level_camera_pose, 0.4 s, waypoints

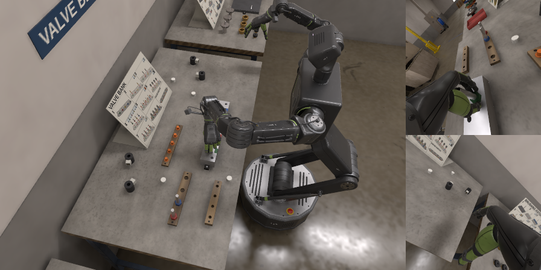R 303 993 1475, 1 100 0, -97 1 24, 96, tips 15 -12 123, 23 106 124, 6 106 125, -10 40 66, -21 39 60. L 19 1146 800, 0 100 0, -7 0 100, 25, tips 15 -27 125, 24 -67 125, 6 -68 126, -10 -40 66, -21 -39 59. Base. Camera 1212, 0 80 61, 100 1 0
R576748619501600500403501524096t500500500i500500500m500500500r500500500l500500500 L505786450500600500493500600025t500500500i500500500m500500500r500500500l500500500 B500500500

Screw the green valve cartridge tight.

R576748619500600500403500524096i499500500m499500500r500499501 L505786450500600499522501597005t502482494i498508497m500511496r500500497l500500497
